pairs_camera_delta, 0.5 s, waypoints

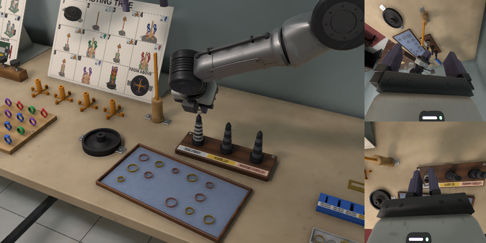R 46 -44 995, 21 35 91, 93 21 -30, 17. L -99 -310 1055, 10 93 35, 92 -22 32, 94. Base. Camera 670, 0 -82 -57

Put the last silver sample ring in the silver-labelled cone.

R: position x=+0 y=-1 z=+1 grip=-3 | L: position x=+0 y=+0 z=+0 | base forward=+0 left=+0 turn_left=+0.0
